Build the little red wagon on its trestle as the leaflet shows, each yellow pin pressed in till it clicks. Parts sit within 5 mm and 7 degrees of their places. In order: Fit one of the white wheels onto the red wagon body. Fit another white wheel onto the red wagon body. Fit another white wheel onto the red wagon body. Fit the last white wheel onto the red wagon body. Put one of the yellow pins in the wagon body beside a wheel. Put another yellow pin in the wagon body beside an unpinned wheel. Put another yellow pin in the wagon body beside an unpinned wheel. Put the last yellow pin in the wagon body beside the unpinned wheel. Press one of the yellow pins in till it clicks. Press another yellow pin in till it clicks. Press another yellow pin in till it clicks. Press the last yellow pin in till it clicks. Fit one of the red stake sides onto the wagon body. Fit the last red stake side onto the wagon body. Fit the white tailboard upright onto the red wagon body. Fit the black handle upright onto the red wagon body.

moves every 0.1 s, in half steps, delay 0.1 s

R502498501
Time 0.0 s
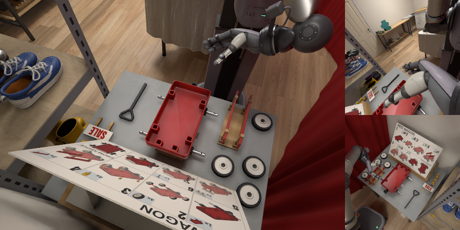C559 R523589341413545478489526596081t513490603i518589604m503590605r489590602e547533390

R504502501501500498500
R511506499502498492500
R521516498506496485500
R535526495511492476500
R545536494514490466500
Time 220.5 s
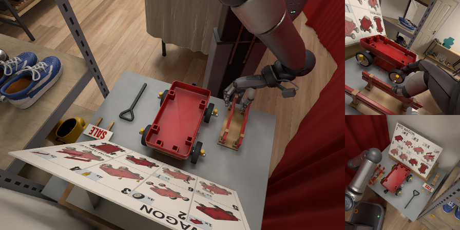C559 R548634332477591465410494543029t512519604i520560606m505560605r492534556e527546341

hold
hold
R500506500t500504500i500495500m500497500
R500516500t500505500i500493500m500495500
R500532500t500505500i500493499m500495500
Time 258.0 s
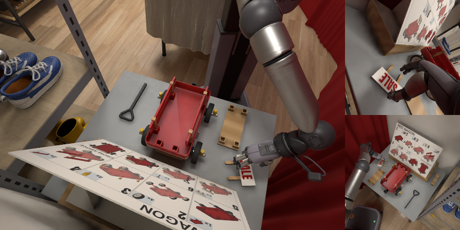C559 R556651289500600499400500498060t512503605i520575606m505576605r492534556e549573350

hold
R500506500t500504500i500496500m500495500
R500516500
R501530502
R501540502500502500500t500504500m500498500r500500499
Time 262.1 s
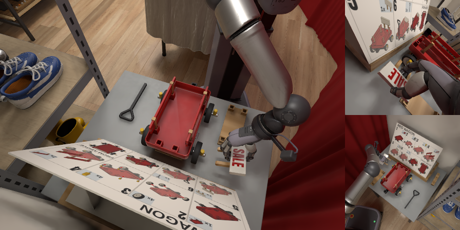C559 R544639292515594468406524525037t512514604i519563605m505564605r492536547e525558357

R456432517471532479500
R456432515471532479500
R456432515471532479500
R456434515469530479500
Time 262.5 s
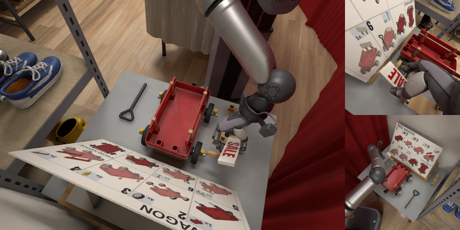C559 R536627294519584449416541536037t512514604i519563605m505564605r492536547e513552366

R456436515469530479500
R456442515469532479500
R457450513469532479500
R459458513471532479500
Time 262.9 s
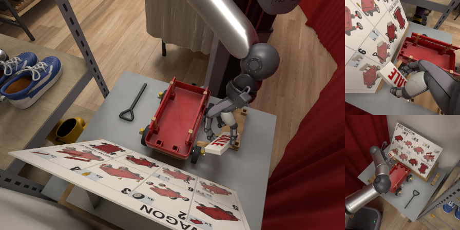C559 R528616295518571431429558541037t512514604i519563605m505564605r492536547e502550376

R459464513471532479500
R459468513471532479500
R459472513469532479500
R459476513469532479500
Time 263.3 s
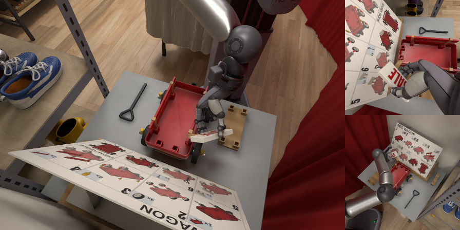C559 R521609297511555417445573541037t512514604i519563605m505564605r492536547e494553385

R459480513469532479500
R459488511469532479500
R459494511469530479500
R459500511469530479500
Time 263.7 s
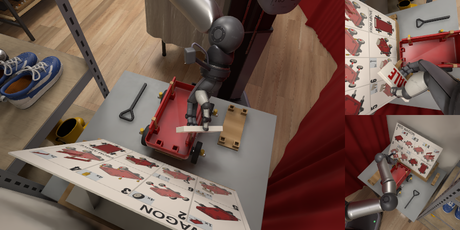C559 R513605298501538408463586535037t512514604i519564605m505564605r492536547e489558394

R460502510469532479500
R462504510469532479500
R462506510469532479500
R462512510469532479500
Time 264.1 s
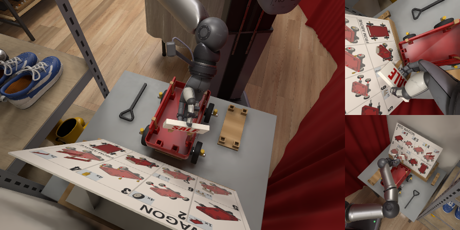C559 R505605300487522403480595524037t512514604i519564605m505564605r492536547e485565401

R462524510471530479500t501520496m500490497
R464544509472528480500
R471562506476524483500
R478572504483518487500
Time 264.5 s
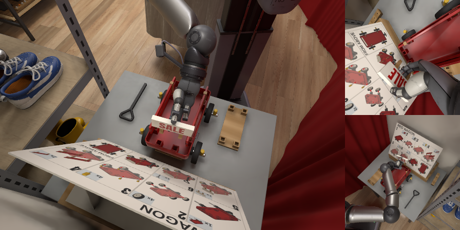C559 R498608301472507404495599509037t512514605i519563605m505564605r492536547e483570405

R487566503490512493500
R495550503495506496500
R499530502
hold
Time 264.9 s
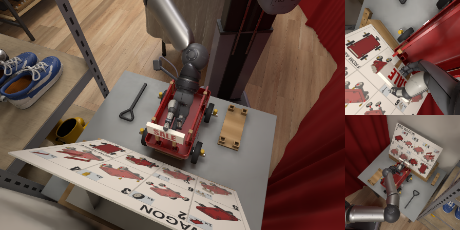C559 R494620302464501407501600501037t512514605i519563605m505563605r492536547e484571404

R502504501
hold
hold
hold
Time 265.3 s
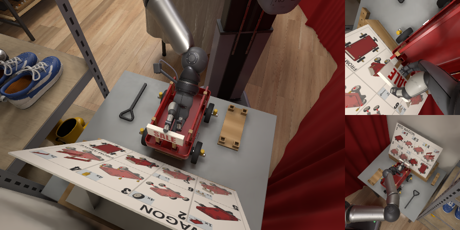C559 R494621302463501407502600501037t512514605i519563605m505563605r492536547e484571404

hold
R504500501
R506502500
R506506500499500502500
R504510499
R502512501
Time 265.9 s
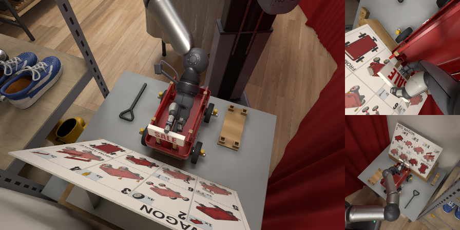C559 R495622302463501407501600500037t512514605i519563605m505563605r492536547e484570403

R502512501
R502512501
R502512501
R502512501
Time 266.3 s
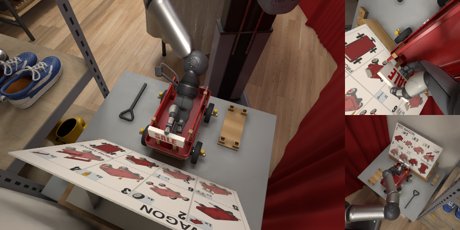C559 R495625302463501407501600500037t512514605i519563605m505563605r492536547e484570402

R502512501
R502510501
R502510501
R502510501
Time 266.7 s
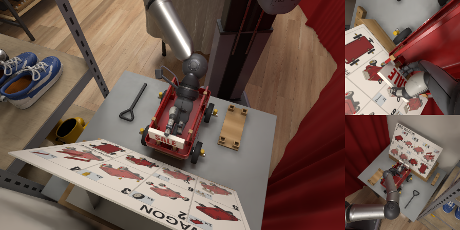C559 R495627302463501407501600500037t512514605i519563605m505563605r492536547e485570401

R502512501
R502512501
R501512502
R503510503
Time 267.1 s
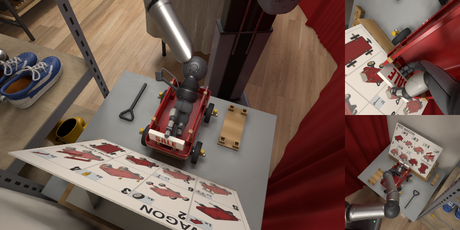C559 R495629302463501407501600500037t512514605i519563605m505563605r492536547e485570400

R504508501
hold
R502502501
hold
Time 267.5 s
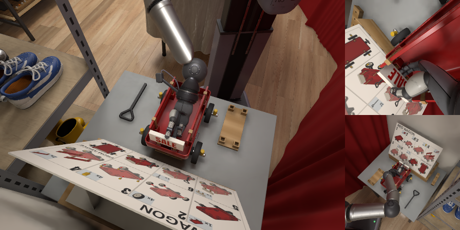C559 R495630302463501407501600500037t512514605i519563605m505563605r492536547e485570399

hold
Rt501511498i500495499m500495499
Rt500501500i500501500m500500501
Rt500499500i500502500m500502500
R502500501t500498500i500503500m500503500
Rt500497500i500504500m500504500
Rt500496500i500504500m500504500r500499502
Rt500498500r500499504
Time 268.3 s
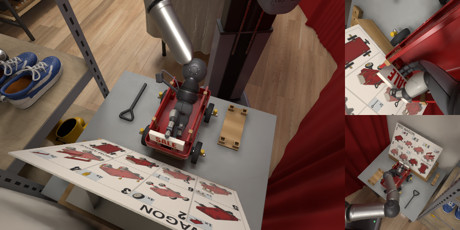C559 R495631302463501407501600500044t512510605i520566605m505566605r492536547e485570399

Rr500499504
R503498503t501498500i500503500m500503500r500499505
R506498510r500499505
R509496519
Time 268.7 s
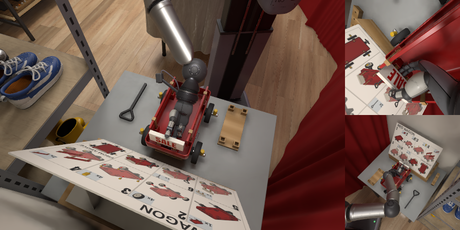C559 R495631302463501407501600500049t512508605i520569605m505570605r492534551e485570399

R514492531m500501500
R514478533
R513456529
R509434519
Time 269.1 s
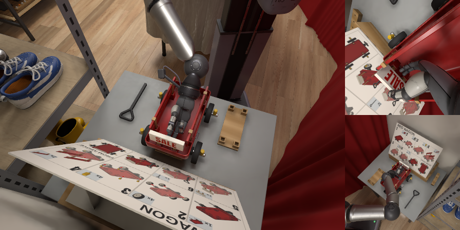C559 R497630306463501407501600501053t513506605i520571605m505572605r492534555e484572403

R506414510
R503404503
R502402501
R502412501
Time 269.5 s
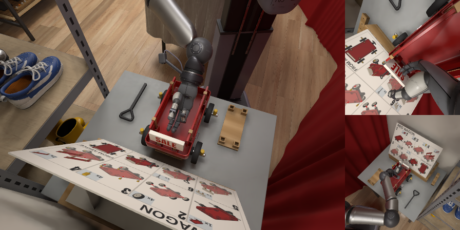C559 R497617308463501407501600501053t513506605i520571605m505572605r492534555e482575411

R502432501
R502456501
hold
R502490501
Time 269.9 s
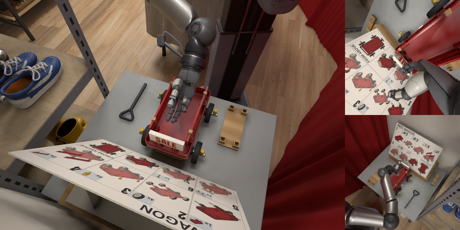C559 R497605308464501407501600501053t513506605i520571605m505572605r492534555e482576413

hold
hold
hold
B499504500
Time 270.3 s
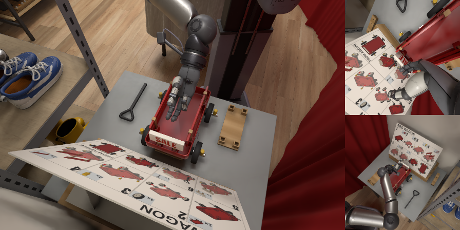C559 R497604308463501407501600500053t513506605i520571605m505572605r492534555e482576413

B496515500
B491531499
B487543499
B486548499
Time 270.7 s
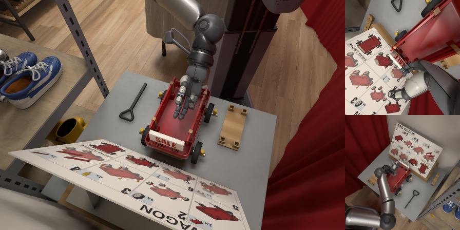C559 R505604311463501407501600501053t513506605i520571605m505572605r492534555e488576415

B487544499
B490534499
B495518500
hold
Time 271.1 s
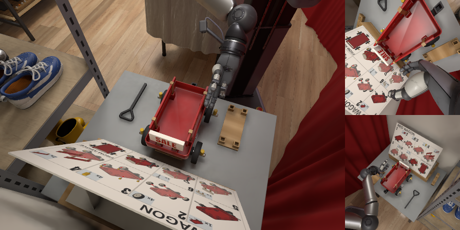C559 R523603318463500407501600500053t513506605i520571605m505572605r492534555e506576422

hold
R497502497
hold
hold
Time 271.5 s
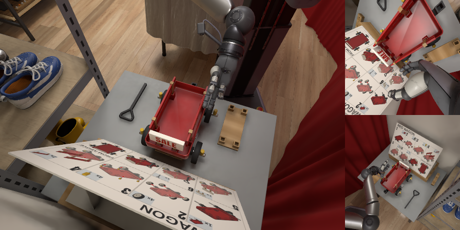C559 R522604318463501407501600501053t513506605i520571605m505572605r492534555e507576422

hold
hold
Ri500499500m500499500
R496500505504496501500t500509500i500491500m500491500
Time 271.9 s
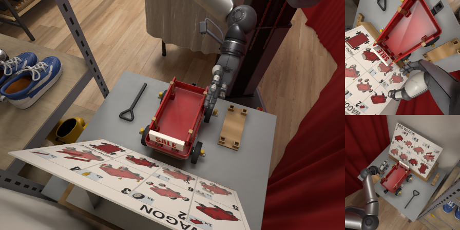C559 R522604318463501407501600500053t513506605i520571605m505572605r492534555e507576422

R491502510509492505500t500512500i500488500m500488500
R478504519517486507500t500511500i500488500m500488500
R467508528524480511500t500509500i500495500m500495500
R459510534530476512500t500503500i500497500m500496500
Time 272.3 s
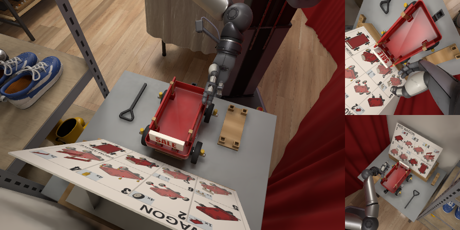C559 R521604319467504406499600505031t513516605i520560605m505560605r492534555e507578424

R454510537533472515500i501500500m500499500
R452512538535472516500t500505499i500496500m500496499
R452512538537472517500t500501500i500499500m500499500
R452512538537472517500t500508498i499497499m500496499
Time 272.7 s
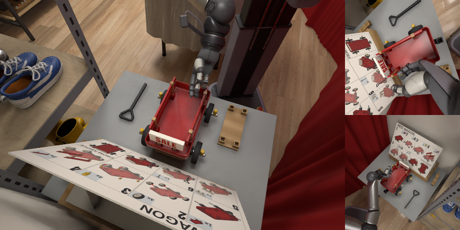C559 R513607326482522404488596524022t513522604i520556605m505556605r492534555e508583431

R454512537537470517500t499500500i500501500m500501500
R452512537536470514500t500499500
R452512537536470514500
R452512537536472514500
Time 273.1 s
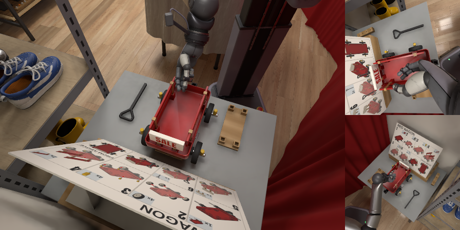C559 R505610332495541409474588541021t513523604i520557605m505556605r492534555e508585434

R455512535537472517500
R455512535537472517500
R455514535537470517500
R453522535535470516500
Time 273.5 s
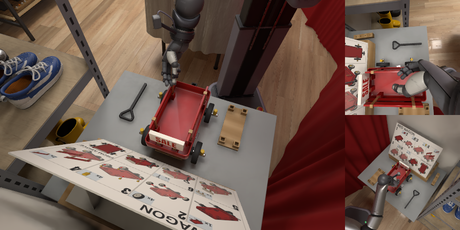C559 R497613339505559420458574552022t513522604i520557605m505557605r492534555e508584434

R453530533535470516500
R455542533535472516500
R455550533535472516500
R455556535537472517500
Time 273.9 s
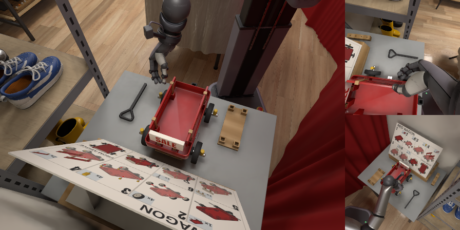C559 R489619345512575435443559557022t513522604i520557605m505557605r492534555e508582434

R453558535537472517500
R455560535537472515500
R455560533536472514500
R455560533535470516500
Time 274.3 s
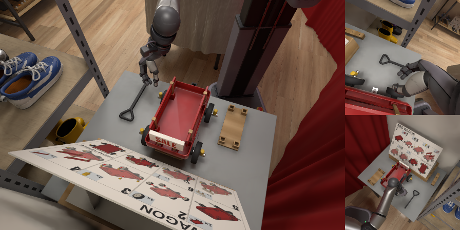C559 R481630351514588454429541557022t513522604i520557605m505557605r492534555e508581432

R455560533535470516500
R455560533537470517500
R457560534535472516500
R458558532535472516500
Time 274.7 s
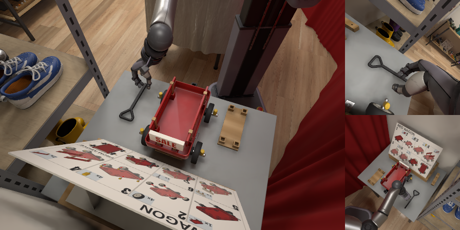C559 R473641358511596476416522550022t513522604i520557605m505557605r492534555e507579429

R460554530531474515500
R468542524526480511500
R479530517519486507500
R489514509
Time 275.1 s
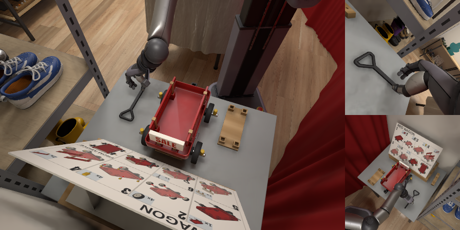C559 R466650363506600495409508540022t513522604i520557605m505557605r492534555e507577424

R496506505
hold
R502498501499500502500
hold
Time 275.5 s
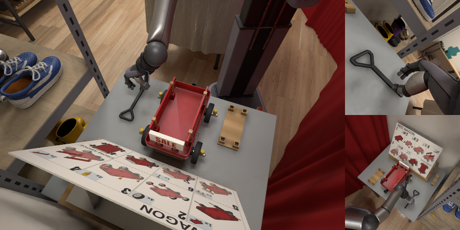C559 R465651364505600498408506539022t513522604i520557605m505557605r492534555e507577423

hold
hold
R502506499
R501518498t500505499i500498499m500498499
R501532498500498500500t500501500i500498500m500498500
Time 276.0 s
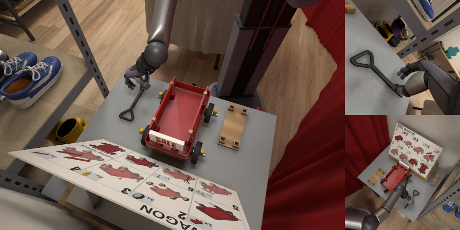C559 R465651364504600498408505539022t513522604i520557605m505557605r492534555e507577423

R499542498t500505499i500498500m500498500
R501544498t501510497i499495499m500496499r500500498
R500540500t500498500i500501500m500501500r500500501
R502530501t499495502i500501501m500501501r500500501
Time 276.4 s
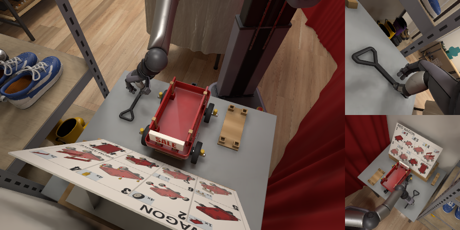C559 R465658363505600498408505538013t513528603i520554605m505554604r492534555e508576418

R502520501t499494502
R502510501
hold
hold
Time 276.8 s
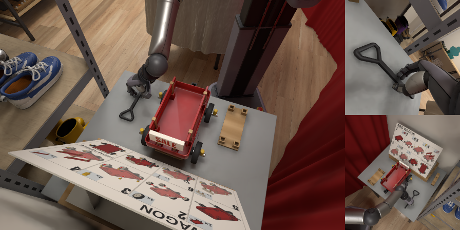C559 R465662363505600498408505538018t512524604i520555606m505555605r492534555e509575415

Rt500504500i500494500m500495500
Rt500505500
Rt500505500i500493499m500494500
Rt500505500i500493499m500494500
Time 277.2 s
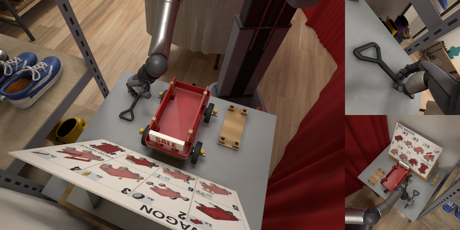C559 R465662363505600498408505538012t513527604i520551606m505551606r492534555e509575415

Rt500501500i500498500m500494500
Rt500502499m500499499
Rt501509497i499496498m500497498r500500499
Rt502516494i499493497m499495496r500500497
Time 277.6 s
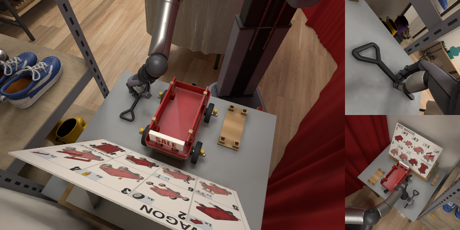C559 R465662363505600498408505538008t512527605i520548606m506547606r492534555e509575415

Rt502518493i498492496m499492496
Ri498492497r500500498
Rt502516494r500500498
Rr500500498
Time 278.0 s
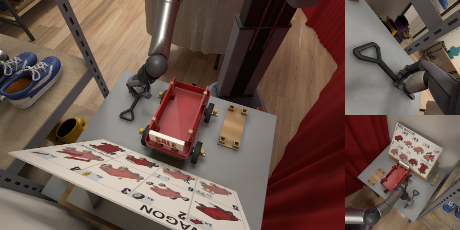C559 R465663363505600498408505538005t513530604i519547605m505547605r492534553e509575415

Ri499491496r500500498
hold
Rr500500498
R502496501
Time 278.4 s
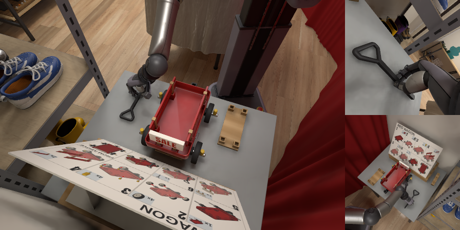C559 R465663363505600498408505538005t513530604i520547605m505547605r492534550e509575415

R502492501
R504482501r500501498
R506470500498500501500
R514460502491500504500
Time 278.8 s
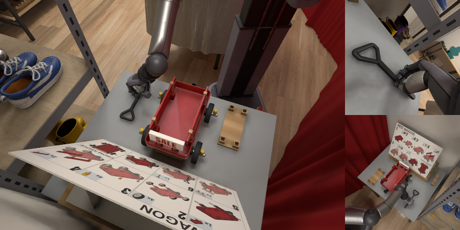C559 R465661364505600498408505538005t513530604i520547605m505547605r492534548e509575415

R527452501481500507500
R538448504472500511500r500501500
R549444503465500515500
R555442503460502518500
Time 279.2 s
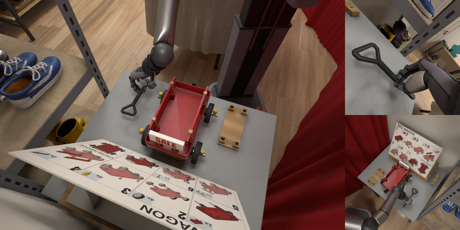C559 R469654363501599487407505537005t513530604i520547605m505547605r492535547e507578427

R559442504457502519500
R560442502455502519500
R559444504455500519500
R560444502455500519500
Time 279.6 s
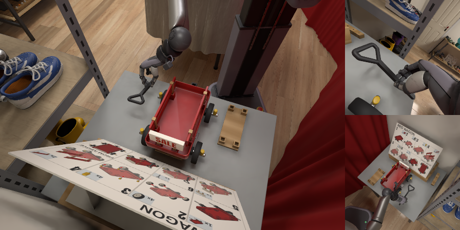C559 R478644363490592463407505537005t513530604i520547605m505547605r492536547e509584443

R562446503457500519500
R562448503457502519500
R562452503457502519500
R560454502457500519500
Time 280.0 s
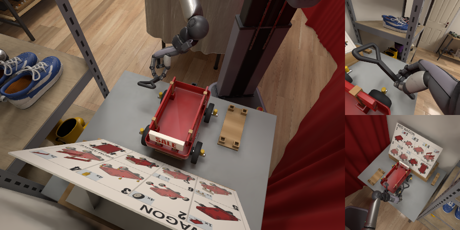C559 R488634363480578441407503536005t513530604i520547605m505547605r492536547e513588454

R560458500457500519500
R558462500457500519500
R558468500455500519500
R558476500455500519500
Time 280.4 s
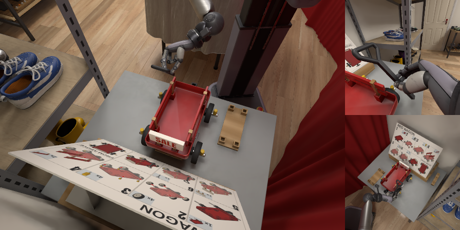C559 R497627363472559424407502536005t513530604i520547605m505547605r492536547e516591459

R560482500455500519500
R561486498457500519500
R561486498457500519500
R559488498457502519500
